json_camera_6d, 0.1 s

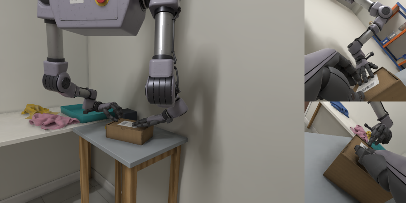R -15 177 967, -24 92 31, -89 -34 31, 30, tips 55 104 74, 30 143 97, 5 154 101, -20 145 97, -44 122 86. L -195 92 1037, 67 72 -17, -63 68 39, 20, tips 15 -30 124, 22 -65 125, 5 -65 125, -11 -40 66, -27 -38 59. Base. Camera 391, 4 -98 -19
{"right": {"position": [-0.015, 0.177, 0.967], "rotation": [-0.394, 0.202, -0.897, -0.886, -0.343, 0.312], "gripper": 0.030, "thumb": [0.055, 0.104, 0.074], "index": [0.030, 0.143, 0.097], "middle": [0.005, 0.154, 0.101], "ring": [-0.020, 0.145, 0.097], "little": [-0.044, 0.122, 0.086]}, "left": {"position": [-0.195, 0.092, 1.037], "rotation": [-0.393, 0.155, -0.906, -0.626, 0.677, 0.387], "gripper": 0.020, "thumb": [0.015, -0.030, 0.124], "index": [0.022, -0.065, 0.125], "middle": [0.005, -0.065, 0.125], "ring": [-0.011, -0.040, 0.066], "little": [-0.027, -0.038, 0.059]}, "base": [0.000, 0.000, 0.000]}

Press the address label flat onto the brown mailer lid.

{"right": {"position": [0.009, 0.184, 0.957], "rotation": [-0.393, 0.199, -0.898, -0.893, -0.316, 0.321], "gripper": 0.015, "thumb": [0.055, 0.104, 0.074], "index": [0.030, 0.143, 0.097], "middle": [0.005, 0.144, 0.111], "ring": [-0.020, 0.144, 0.098], "little": [-0.044, 0.122, 0.086]}, "left": {"position": [-0.195, 0.097, 1.037], "rotation": [-0.392, 0.156, -0.906, -0.625, 0.678, 0.387], "gripper": 0.043, "thumb": [0.011, -0.008, 0.126], "index": [0.022, -0.065, 0.124], "middle": [0.005, -0.065, 0.125], "ring": [-0.011, -0.040, 0.066], "little": [-0.027, -0.038, 0.059]}, "base": [0.000, 0.000, 0.000]}
